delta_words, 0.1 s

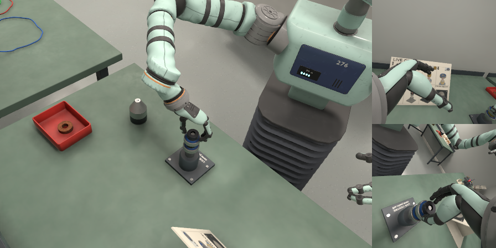R 75 648 532, -1 100 0, 93 1 -36, 39, tips 13 14 104, 20 65 106, 6 65 105. L 353 457 301, -74 55 39, 50 8 86, 81, tips 13 10 103, 18 -89 104, 3 -89 105. Base. Camera 806, 6 75 66, 100 -8 0

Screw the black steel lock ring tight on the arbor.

R down 2 ccw 13 tipright 1 open 1t500500500m500500500 L right 0 tipaway 0 B500500500
